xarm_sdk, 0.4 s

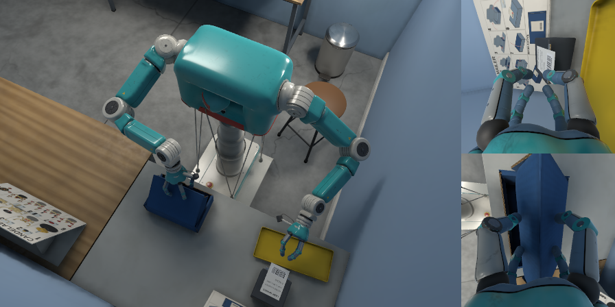R 466 4 158, 24 26 -94, 76 -65 1, 72, tips 0 -42 124, 42 0 123, 0 44 123, -46 0 124. L 502 478 124, 95 -6 -31, -27 -69 -67, 26, tips 0 19 123, 20 0 123, 0 -19 123, -20 0 123. Base. Camera 806 362 1435, -40 -18 -90, -45 89 2
right.set_servo_cartesian([465.9, 4.2, 157.8, 179.2, -20.7, 49.9])
right.set_gripper_position(488)
right.move_thumb(0.0, -42.1, 123.5)
right.move_index(41.6, 0.0, 123.3)
right.move_middle(0.0, 43.8, 123.0)
right.move_ring(-45.8, 0.0, 123.7)
left.set_servo_cartesian([501.8, 478.0, 123.8, -115.2, -42.4, -76.2])
left.set_gripper_position(172)
left.move_thumb(0.0, 19.5, 122.8)
left.move_index(19.9, 0.0, 122.7)
left.move_middle(0.0, -19.5, 123.4)
left.move_ring(-19.9, 0.0, 123.0)
base.move(0.0, 0.0, 0.0)

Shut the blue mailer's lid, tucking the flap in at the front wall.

right.set_servo_cartesian([442.2, 2.7, 120.9, 169.8, -28.5, 53.9])
right.set_gripper_position(473)
right.move_thumb(0.0, -42.2, 123.5)
right.move_index(42.0, 0.0, 123.3)
right.move_middle(0.0, 40.8, 123.0)
right.move_ring(-40.9, 0.0, 122.7)
left.set_servo_cartesian([502.5, 477.1, 123.4, -115.3, -42.6, -76.0])
left.move_thumb(0.0, 19.3, 122.7)
left.move_index(20.3, 0.0, 122.8)
left.move_middle(0.0, -19.4, 123.4)
left.move_ring(-19.0, 0.0, 122.8)
base.move(0.1, 0.0, 0.0)
